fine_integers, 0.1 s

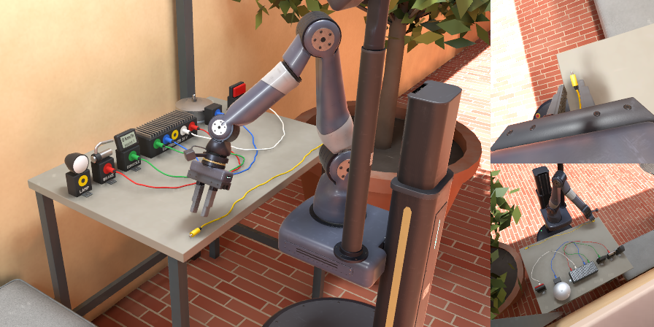R 296 335 67, -1 48 -88, 100 1 0, 26. Base. Camera -562 1315 886, 52 -72 -46, -81 -59 1
29588,33539,6666,-19274,-19502,-4955,2552,0,0,0

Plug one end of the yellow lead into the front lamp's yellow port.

29332,34390,5998,-19262,-19461,-4950,2552,-13,2,1
